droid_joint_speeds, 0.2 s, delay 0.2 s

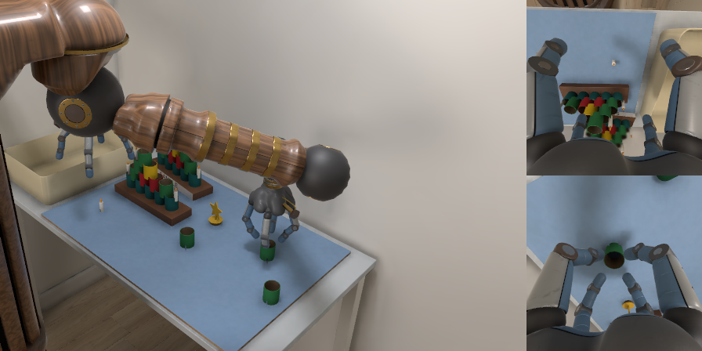R joints 51 75 -114 99 70 -70 -62, 631 -260 91, 0 0 -100, -45 89 0, 55, tips 0 -37 178, 38 0 179, 0 37 179, -37 0 178. L joints 72 86 -115 139 67 -77 27, 429 291 223, 0 0 -100, -72 70 0, 195, tips 0 109 179, 111 0 179, 0 -108 179, -111 0 179. Torso joints 448. Base. Camera -380 -985 1021, 69 52 -50, 63 -77 7

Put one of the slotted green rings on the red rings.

[-0.02, -0.05, -0.05, -0.07, -0.04, 0.05, -0.12, 0.72, 0.000, 0.000, 0.000, 0.000, 0.000, 0.000, 0.000, 0.000, 0.000, 0.000, 0.000, 0.000, 0.00, 0.00, 0.00, 0.00, 0.00, 0.00, 0.00, 0.03, 0.000, -0.033, -0.001, -0.023, 0.000, -0.001, 0.000, 0.025, 0.001, 0.023, 0.000, -0.001, 0.000, 0.000, 0.000, 0.00]
